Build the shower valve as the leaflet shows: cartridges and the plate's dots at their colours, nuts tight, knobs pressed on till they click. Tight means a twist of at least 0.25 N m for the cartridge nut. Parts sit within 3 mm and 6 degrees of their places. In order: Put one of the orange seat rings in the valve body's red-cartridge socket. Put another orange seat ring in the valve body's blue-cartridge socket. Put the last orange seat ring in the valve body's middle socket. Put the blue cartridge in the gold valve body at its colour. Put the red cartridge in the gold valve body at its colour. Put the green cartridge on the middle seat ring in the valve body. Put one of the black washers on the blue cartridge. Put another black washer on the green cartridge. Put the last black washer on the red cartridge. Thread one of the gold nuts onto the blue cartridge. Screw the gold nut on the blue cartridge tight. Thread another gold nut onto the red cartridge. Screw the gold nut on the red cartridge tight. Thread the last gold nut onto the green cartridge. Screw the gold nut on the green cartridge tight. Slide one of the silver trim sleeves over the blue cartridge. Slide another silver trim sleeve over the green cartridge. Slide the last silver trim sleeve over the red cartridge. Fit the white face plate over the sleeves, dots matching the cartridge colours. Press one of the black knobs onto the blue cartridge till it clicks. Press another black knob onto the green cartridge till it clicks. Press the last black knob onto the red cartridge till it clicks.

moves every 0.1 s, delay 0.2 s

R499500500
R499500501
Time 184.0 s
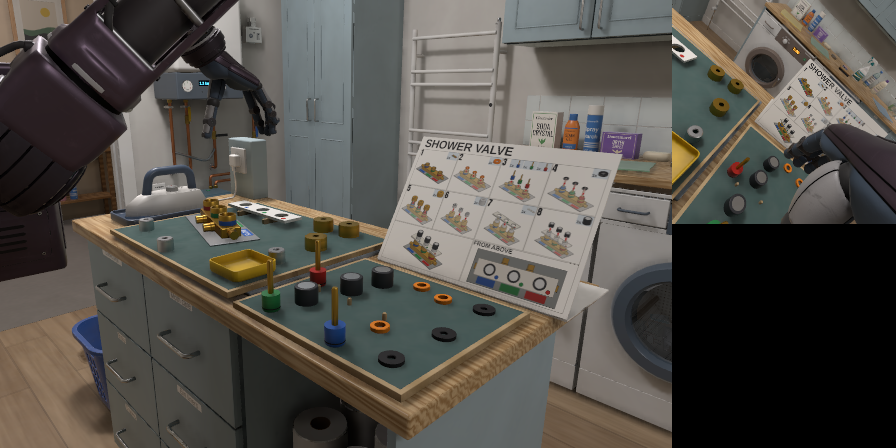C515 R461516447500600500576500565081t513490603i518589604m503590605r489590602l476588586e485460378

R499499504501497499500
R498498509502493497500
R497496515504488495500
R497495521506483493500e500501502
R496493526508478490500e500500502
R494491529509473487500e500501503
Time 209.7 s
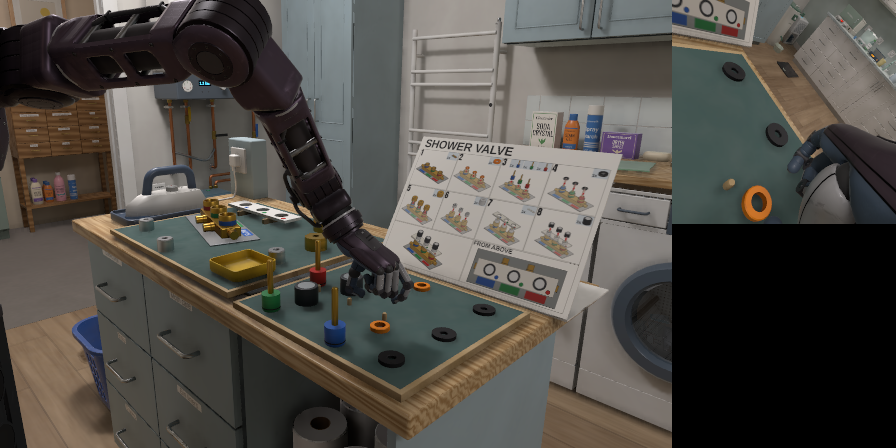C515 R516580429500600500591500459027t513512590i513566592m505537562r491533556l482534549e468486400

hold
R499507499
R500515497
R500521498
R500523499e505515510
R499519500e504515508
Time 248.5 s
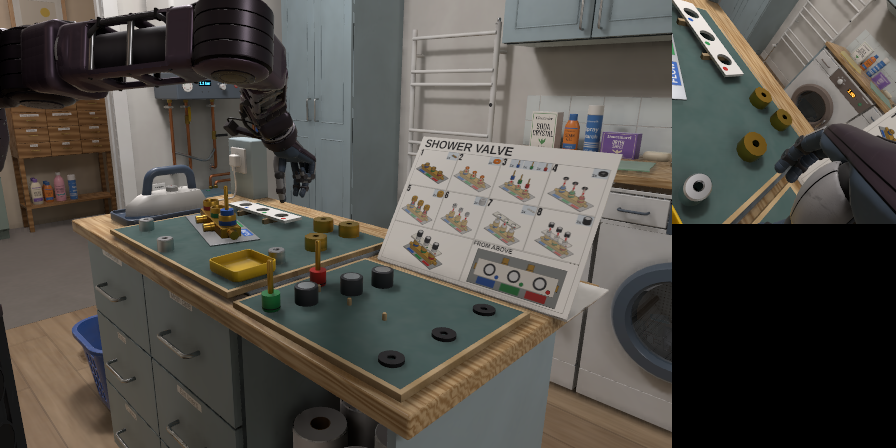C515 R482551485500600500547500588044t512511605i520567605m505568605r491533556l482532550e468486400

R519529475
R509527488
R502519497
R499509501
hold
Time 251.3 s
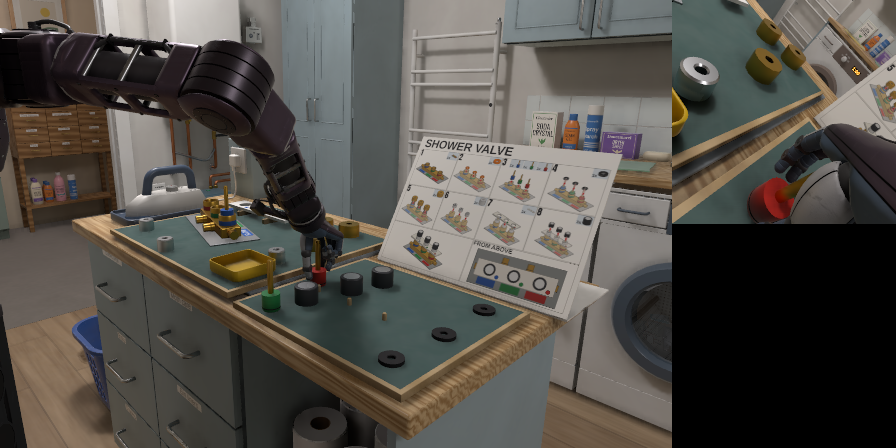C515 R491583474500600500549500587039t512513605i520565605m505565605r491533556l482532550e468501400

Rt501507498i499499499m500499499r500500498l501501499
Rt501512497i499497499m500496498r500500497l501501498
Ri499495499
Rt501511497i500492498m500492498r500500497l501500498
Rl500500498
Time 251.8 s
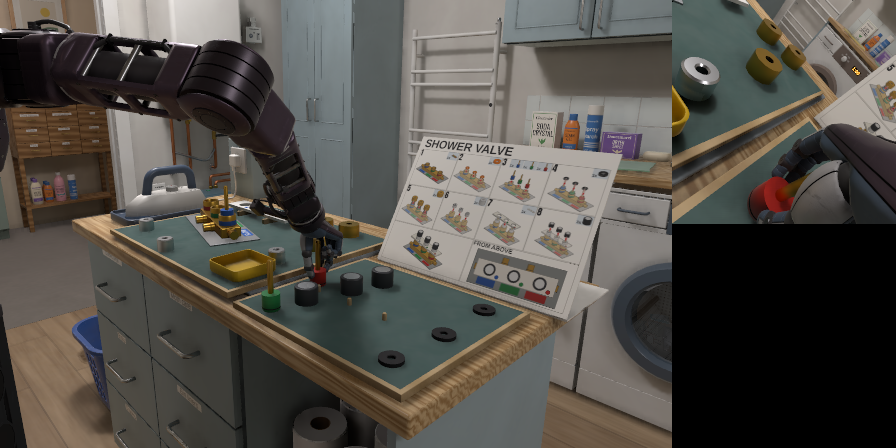C515 R491583474500600500549500587026t513521604i520560605m505560605r491534554l482533548e468501400

Rt500512497r500500498
Ri499494499r500500498l500500498
hold
R499494501r500500498l500501498
R499485501
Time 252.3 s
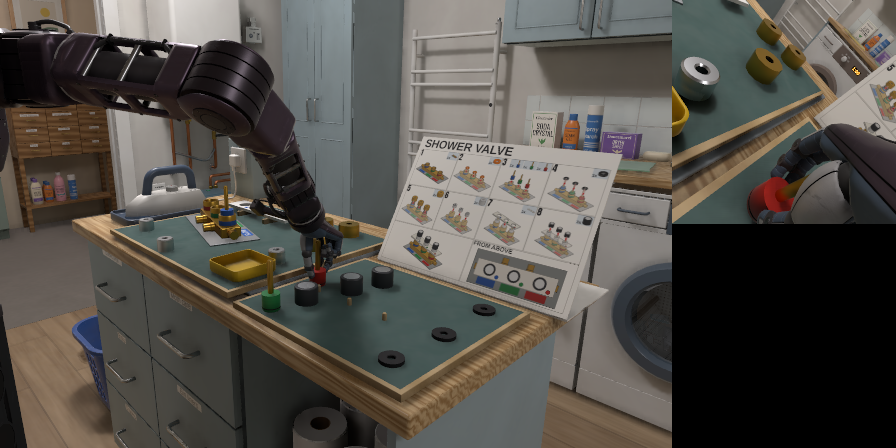C515 R491583474500600500549500587025t512521604i520558605m505559605r492533551l482533546e468501400

R497471503e499484496
R495459506t501513497r500501499l500501499
R490452513
R483454523
R477462533500498500500e505496511
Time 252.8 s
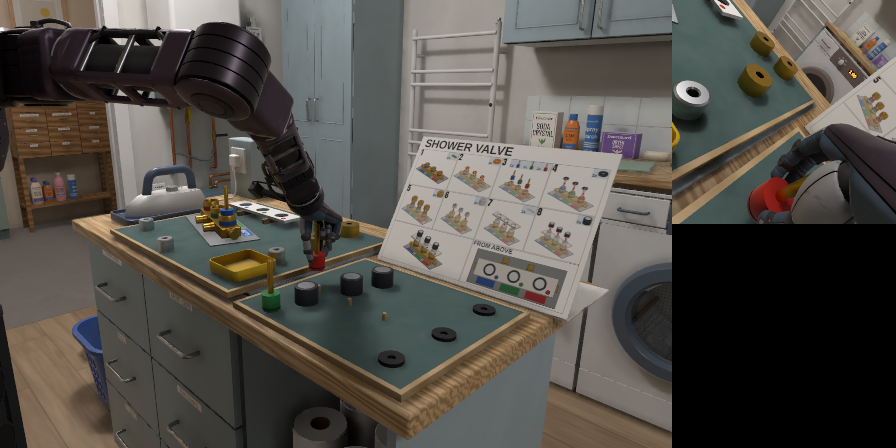C515 R490571475500600500549500587025t512521604i520558605m505559605r492534549l482535544e467492397

R472471540500496500500r500501499l500500499
R469480544500495500500
R467486546500496500500
R467490547500497500500
R467491547500497500500
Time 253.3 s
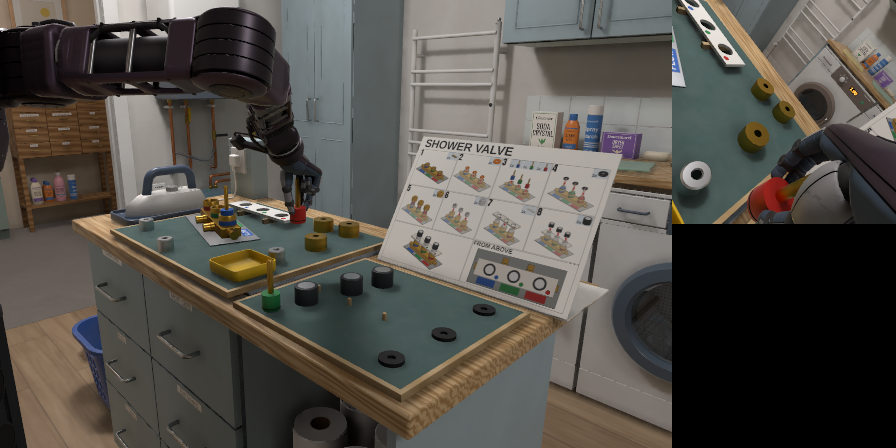C515 R478555493500600500545500590025t512521604i520558605m505559605r492535547l481535543e472492409

R466491548500496500500
R466491547500497500500
R466490547501497500500
R467490547501497500500
R467491546500496499500
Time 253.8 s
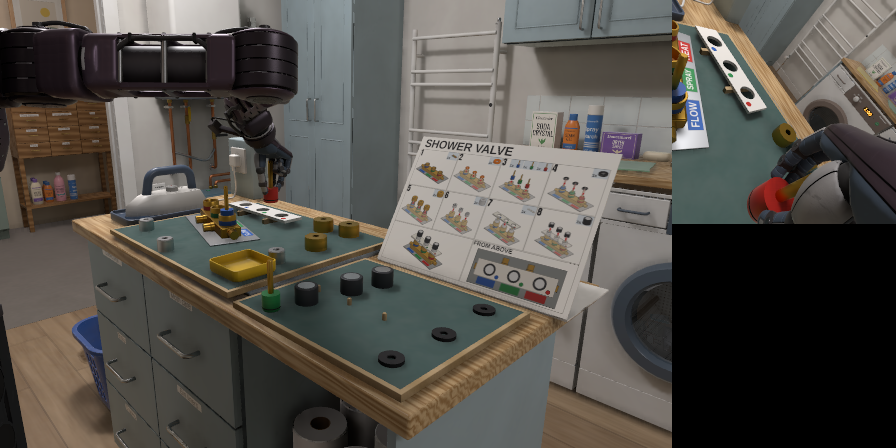C515 R461551516500600500540500592025t512521604i520558605m505559605r492535547l481535543e475494434

R466491546500497499500
R466490546501497500500e486500552
R467490546501497500500e483498550
R467490545500496500500e479498549
R467491545500496500500e476497548
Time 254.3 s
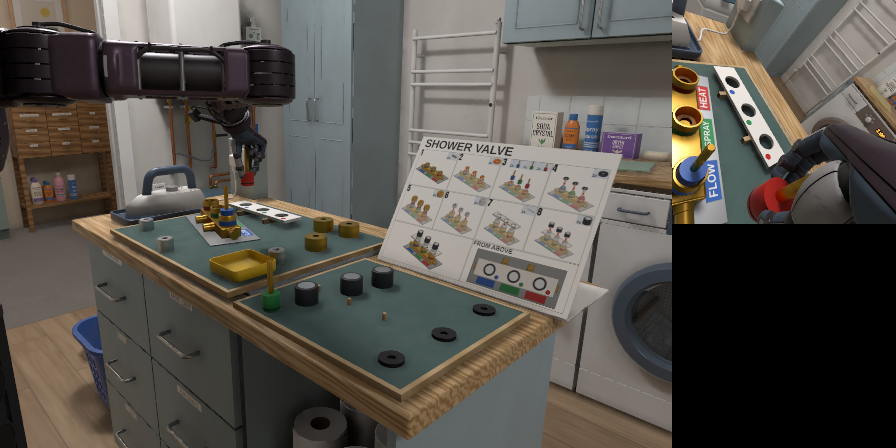C515 R444546542500600500534500594025t512521604i520558605m505559605r492535547l481535543e469495461

R467490546501497500500e472497546
R467490546501497499500
R466493545501496500500
R467496545501495500500
R468506543501496500500
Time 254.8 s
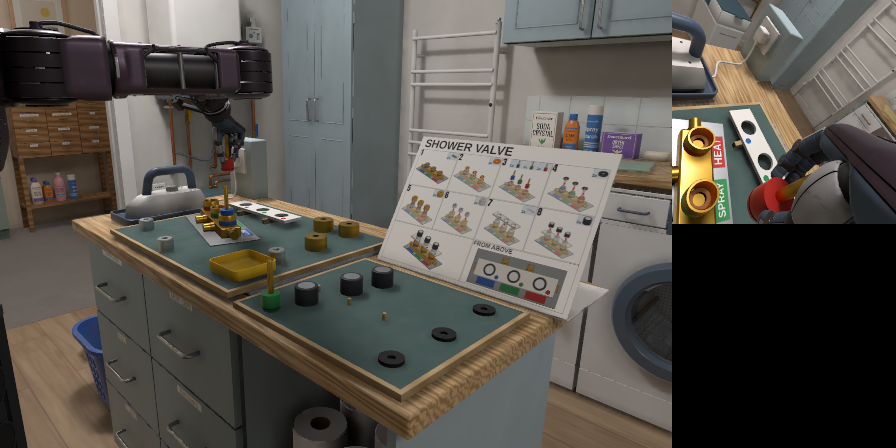C515 R429542563500600499529501596025t512521604i520558605m505559605r492535547l481535543e455494484

R472520539
R477534531
R486543519
R493542509
R498534502
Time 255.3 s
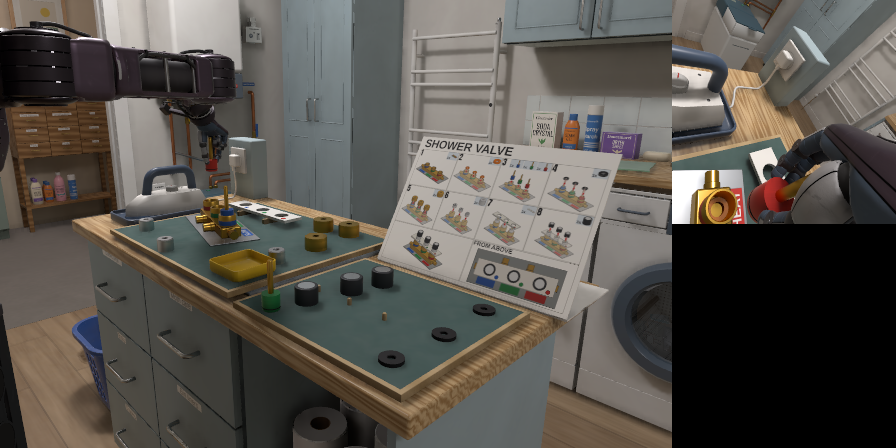C515 R415551583499600499525501597025t512521604i520558605m505559605r492535547l481535542e436500498

R500521499
R500509499
hold
hold
hold
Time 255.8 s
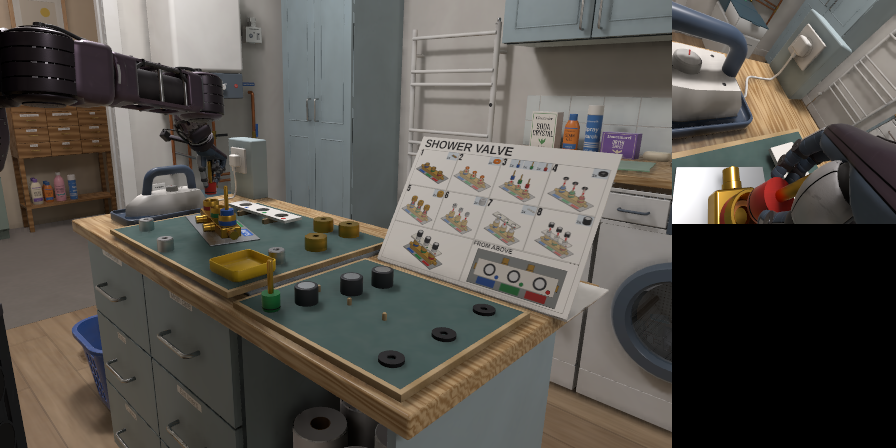C515 R414563584500600500525500597025t512521604i520558605m505559605r492535547l481535542e433506499

R500499498
R500500498
R499504497
R498509497500499499500
R498513498
R498514498
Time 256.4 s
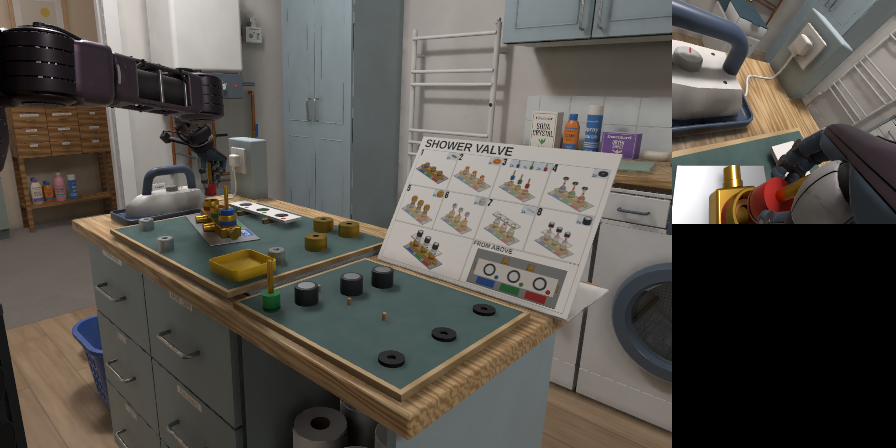C515 R414565584500600500524500597025t512521604i520558605m505559605r492535547l481535542e433506499

R499513499
R499512499t501509498i499496499m500495498r500501500
R499507499t500503500i500499500m500498500
Rt500499500i500501500m500501500r500499500
Rt500497500i500503500m500503500r500499500
